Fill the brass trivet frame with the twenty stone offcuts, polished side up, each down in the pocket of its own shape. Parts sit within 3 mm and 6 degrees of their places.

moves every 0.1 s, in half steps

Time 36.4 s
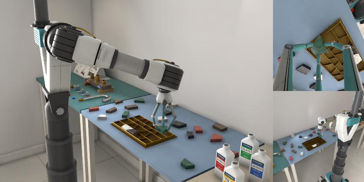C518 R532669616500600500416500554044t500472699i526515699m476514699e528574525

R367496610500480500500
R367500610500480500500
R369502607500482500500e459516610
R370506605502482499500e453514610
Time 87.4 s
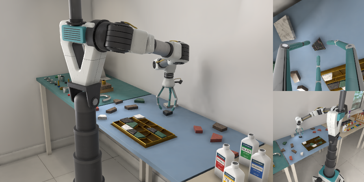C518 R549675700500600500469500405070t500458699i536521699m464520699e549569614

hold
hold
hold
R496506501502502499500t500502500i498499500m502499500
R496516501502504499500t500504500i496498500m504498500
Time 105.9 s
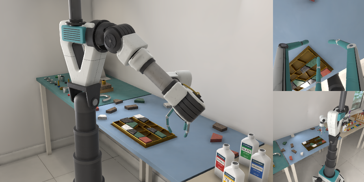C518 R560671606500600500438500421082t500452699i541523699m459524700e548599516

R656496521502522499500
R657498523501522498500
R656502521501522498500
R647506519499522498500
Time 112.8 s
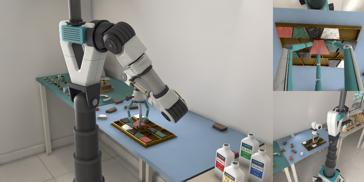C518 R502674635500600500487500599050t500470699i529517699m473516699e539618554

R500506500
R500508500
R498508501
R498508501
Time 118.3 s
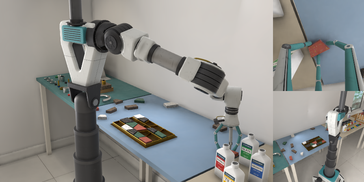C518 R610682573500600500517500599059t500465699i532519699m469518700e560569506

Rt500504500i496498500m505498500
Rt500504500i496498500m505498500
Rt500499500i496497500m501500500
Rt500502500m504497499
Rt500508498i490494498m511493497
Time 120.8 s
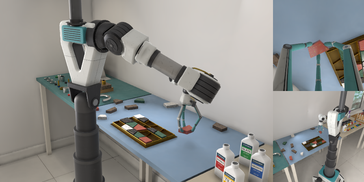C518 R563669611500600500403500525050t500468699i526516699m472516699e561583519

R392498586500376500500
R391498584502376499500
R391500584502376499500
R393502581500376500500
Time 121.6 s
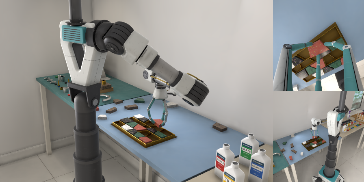C518 R530672637500600500451500413050t500468699i526516699m472516699e559598550

R477512515i488492496
R491510505502490501500
R496504501502498501500
R498500499
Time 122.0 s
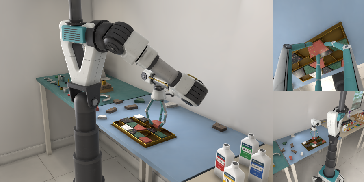C518 R529674638500600500458500409050t500468699i526515699m472516699e558599552

hold
Ri489492497
hold
R498498499
R499500498499496498500
R501504496499492498500
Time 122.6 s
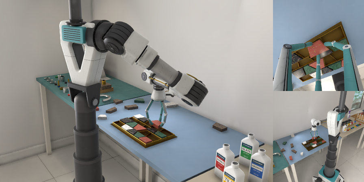C518 R529674638500600500458500409050t500468699i526515699m472516699e558599552

R501506498
R499508498
R499508498
R498508499t499513497i490493497m516487495
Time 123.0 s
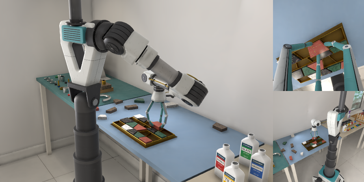C518 R530676638500600500461500408050t500468699i526515699m472516699e558599551

R498508499
R498506501
R498504501
hold
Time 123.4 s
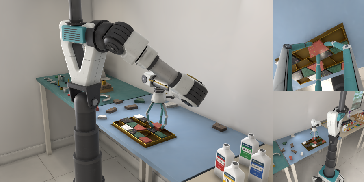C518 R530678638500600500460500408050t500468699i526515699m472516699e558599551

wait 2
R496498499t499509498i493495498m512490497
R496500499t500503499i498498499m504497499
Rt500499500i500501500m499500500
Ri501501500m499501500
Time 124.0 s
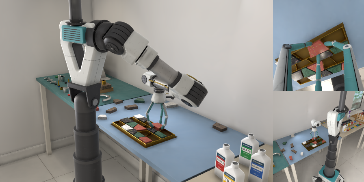C518 R530678638500600500460500408053t500466699i528515699m472516699e558599551

R498498499t500499500i501501500m498501500
R498494499t500499500i502501500m497502500
R498486499t500495500i505503500m493504500
R498478501t500488500i510506500m487508500
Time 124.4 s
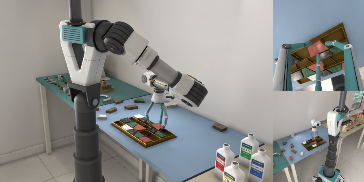C518 R529677638500600500461500408059t500463699i530517699m468518699e558599551

R507470502500504500500t500488500i511507500m488507500
R521466502500510500500m494504500
R557470504500524500500i504502501
R595476505500540500500
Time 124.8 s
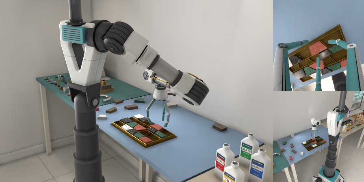C518 R533673638500600500456501410084t500451699i541524699m458524699e559597551

R629486508500554500500
R646492509500562500500
R655496511500566500500
R657496510500568500500
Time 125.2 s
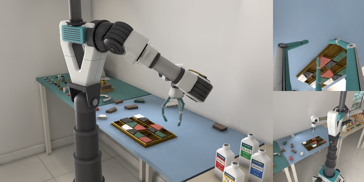C518 R557671640500600500429500430084t500451699i542524700m458524699e562592548

R659496510499568498500
R657498510499568498500
R657498510499566498500
R655502509499566498500
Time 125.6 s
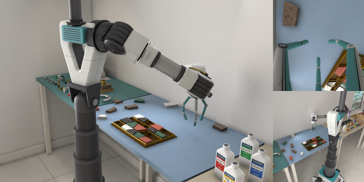C518 R584671642499600500407499463084t500451699i542524700m458524699e564590553

R648506509501558498500
R631510507501546498500
R595510505501528498500
R559510503
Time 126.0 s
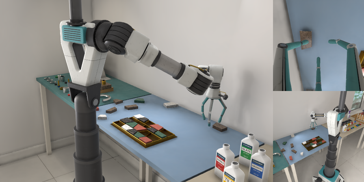C518 R608673643499600500400499492084t500451699i542524700m458524699e564589562

R525508501
R508506500
hold
hold
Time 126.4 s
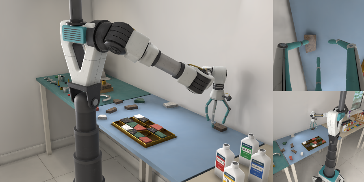C518 R611675643500600500400500494084t500451699i542524700m458524699e564589565

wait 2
R498498499
hold
R503498503
R507496510500502500500
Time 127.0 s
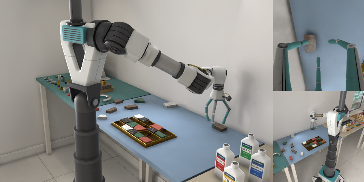C518 R611675643500600500400500494084t500451699i542524700m458524699e563589565

R521496521
R530496531
R531496528
R521496521
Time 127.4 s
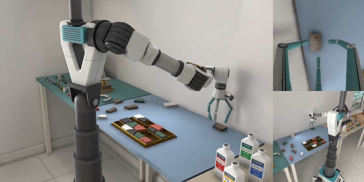C518 R616675648499600500400499494084t500451699i542524700m458524699e563587573

R509496510
hold
hold
hold
R498506501t500503501i497499500m503499501
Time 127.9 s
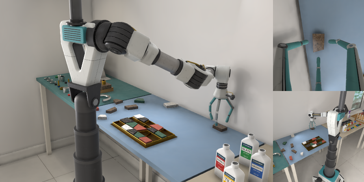C518 R618675649500600500400500494084t500451699i542524700m458524699e562587576

R498514499t500505501i496498500m504498501
R498526501t500505500i496498499m504497500
R498528499t500505500i496497500m504497500
R498524499t500505500i496498500m504497500
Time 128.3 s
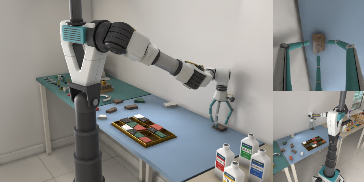C518 R618678649500600500400500494074t500457700i538522699m462522699e561588578

R498516499t500505500i496498500m504498500
Rt500505500i496498500m505498500
R496502499t500505500i496498500m505498500
R498498499t500505500i496498500m504497500
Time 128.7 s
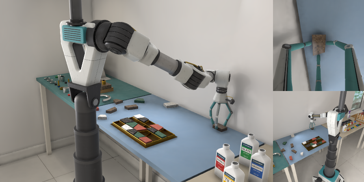C518 R618682649500600500400500494060t500464700i532519700m468519700e560589579

Rt500505500i496497500m504497500
Rt500505500i496497500m505497500
Rt500501500i500499500m505498500
Rt500504499i495497499m505497499
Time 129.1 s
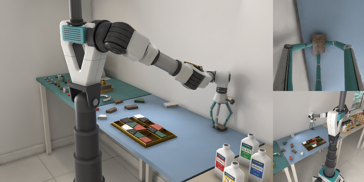C518 R618682649500600500400500494054t500468700i531518700m472516700e560589579

Rt500509497i488493497m510494497
Rt500514496i481489495m515491495
Rm515491495
hold
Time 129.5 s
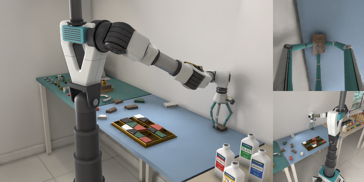C518 R618682649500600500400500494050t500470699i529518699m474515699e560589579

Ri484488495
Rm514492496
R496494499
hold
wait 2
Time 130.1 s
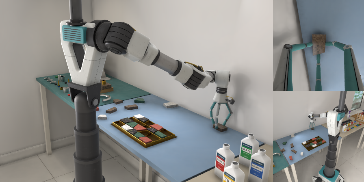C518 R618682649500600500400500494049t500470699i529518699m474515699e560589579

R495478497
R493460498i484487495
R486442496
R472434491
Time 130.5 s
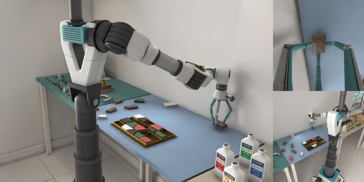C518 R617676649500600500400500494049t500470699i529517699m474515699e562588576

R439442483
R402454472500498500500
R368474462
R350486456500496500500e501516398
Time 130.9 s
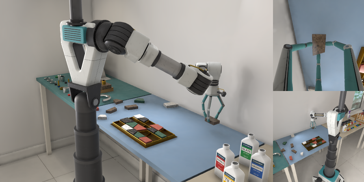C518 R602669644501600500400501494049t500470699i529517699m474515699e564589562

R341494455
R337496456499496502500i485486495
R337498454
R338498453499496502500
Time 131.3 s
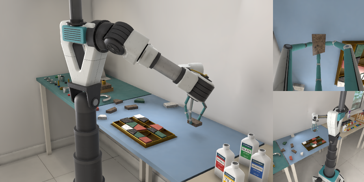C518 R575669637501600500400501492049t500469699i529516699m475515699e563592547

R339500455
R341504457
R348508459499498502500
R363512461498496501500
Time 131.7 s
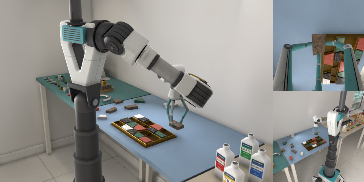C518 R549670629501600500400501490049t500469699i530516699m475515699e560595539

R398514472
R434516482i484488495m512492497
R471514492
R487510498501500502500
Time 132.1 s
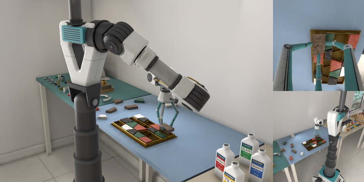C518 R538673626501600500401501489049t500469699i529516699m475515699e557599537

hold
R498500499
hold
hold
hold
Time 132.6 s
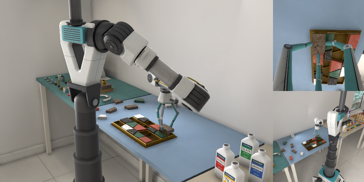C518 R538674626500600500401500489049t500469699i529516699m475515699e557599537

Rt501513497i483487495m511492497
R498498501
hold
hold
R498498501
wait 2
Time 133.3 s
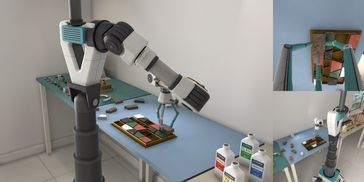C518 R538674626500600500401500489049t500469699i529516699m474514699e557599537

R496500501
R494504502
R494508502t501513498m510493498
R496508501
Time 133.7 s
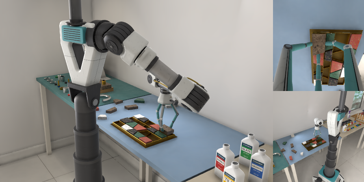C518 R538675627500600500401500489050t500469699i529516699m474514699e556599537

R498510501
R498510499t501514497i483486495
R496508499
hold
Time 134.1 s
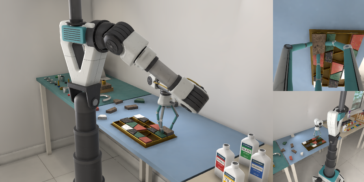C518 R538678626500600500401500489050t500469699i529516699m474514699e556600537

hold
Rt501513497i485487495
hold
Rt501514497i484486495
R498498501t500507499i492493498m505497499
R498500501t500500499i500500501m500500501
Rt500499500i501500500m499500500
Rt500499500i501501500m498501500
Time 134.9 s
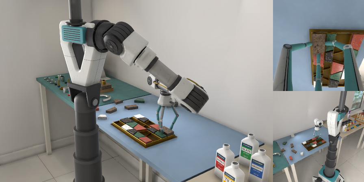C518 R538678627500600500401500489052t500467699i530517700m474515700e556600537

R498500499t500498500i502501500m497501500
R498498499t500497500i503502500m496502500
R498490499t500492500i509505500m489506500
R498476499t500489500i514508500m486509500
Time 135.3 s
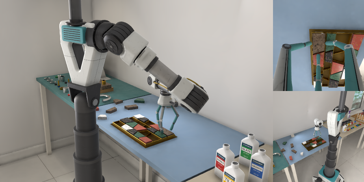C518 R538678627500600500401500489061t500463699i533519699m469517699e556600537

R498460499i509505500m491506500
R498448499i501501500m497502500
R498446499
R498450501
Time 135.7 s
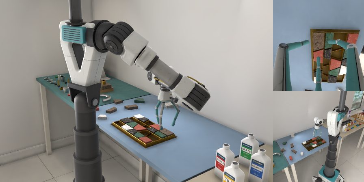C518 R538671627500600500401500489080t500455699i541524699m460523699e557598537

R498462501m501500500
hold
R496490499
hold
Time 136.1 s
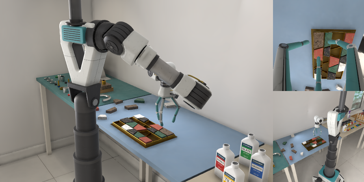C518 R538666626500600500401500489079t500454699i540523699m460523699e558596538

hold
hold
B501502504
B503509516
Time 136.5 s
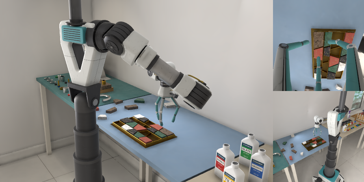C518 R537666627500600500401500488079t500454699i540523699m461523699e559596538

B507518532
B511528548
B513536561
B514541570
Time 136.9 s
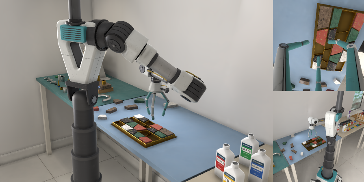C518 R522666652500600500403500474079t500454699i540523699m461523699e556597564

R492496502499502498500 B515542573
B515540571
B513536564
R505500494500500500500 B511529553
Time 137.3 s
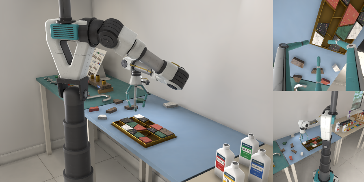C518 R495666681501600500410500457079t500454699i540523699m461523699e547597602

B508520539
B504511521
hold
hold
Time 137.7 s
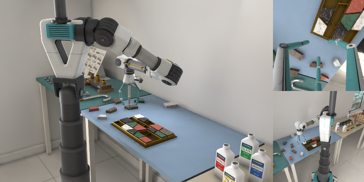C518 R488666688501600500412501452079t500454699i540523699m461523699e542596614

R501498496
hold
hold
hold
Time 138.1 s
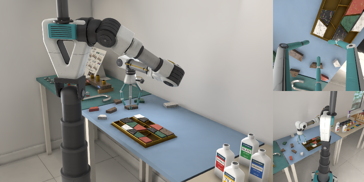C518 R489666687500600500412500452079t500454699i540523699m461523699e542596613

hold
hold
hold
hold
R490498503500504500500t500502500i498499500m501499500
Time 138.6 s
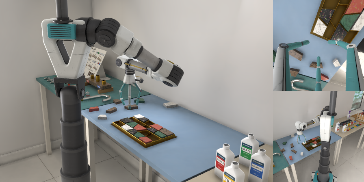C518 R488666687500600500412500452079t500455699i540523699m461523699e542597614

R478498511500512500500t500504500i494497500m505497500
R448498530500528500500t500501500i498499500m501499500
R420498546500544500500
R391504563500560500500i502501500
